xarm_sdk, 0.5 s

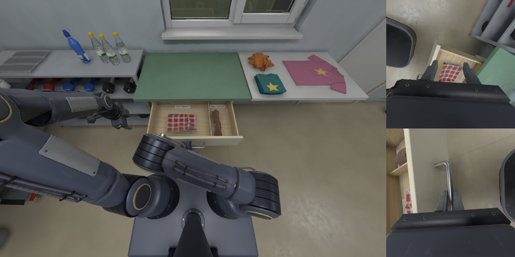R 355 1 667, 48 -42 -77, -85 -1 -53, 12. L 402 341 913, 26 0 -96, 91 34 25, 60. Base. Head 0 60. Camera 38 2 1481, 50 0 -87, 0 -100 0
right.set_servo_cartesian([355.4, 0.8, 667.2, -145.6, -21.0, -103.1])
right.set_gripper_position(91)
left.set_servo_cartesian([402.5, 341.3, 912.5, 165.6, 5.0, 109.3])
left.set_gripper_position(463)
base.move(0.0, 0.0, 0.0)
head.move(0.0, 60.2)

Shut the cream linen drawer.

right.set_servo_cartesian([360.6, 0.5, 667.6, -145.6, -21.0, -103.7])
right.set_gripper_position(45)
left.set_servo_cartesian([402.5, 341.3, 912.4, 165.6, 5.0, 109.3])
base.move(0.1, 0.0, 0.0)
